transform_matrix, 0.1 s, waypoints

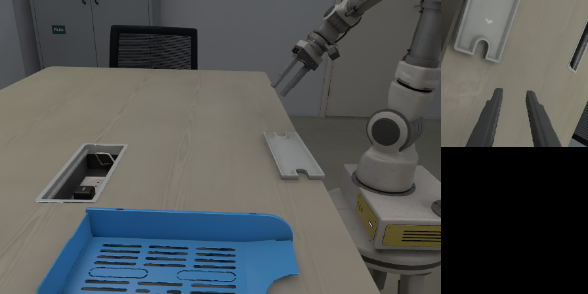R 263 -216 133, 62 19 -76, 71 28 65, 32. Camera 441 834 401, -1 -92 -40, -100 0 3
matrix: -0.338 0.709 0.619 0.263 0.940 0.282 0.191 -0.216 -0.039 0.646 -0.762 0.133; gripper: 0.032

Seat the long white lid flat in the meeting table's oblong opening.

matrix: -0.492 0.697 0.522 0.263 0.868 0.440 0.229 -0.196 -0.070 0.566 -0.822 0.118
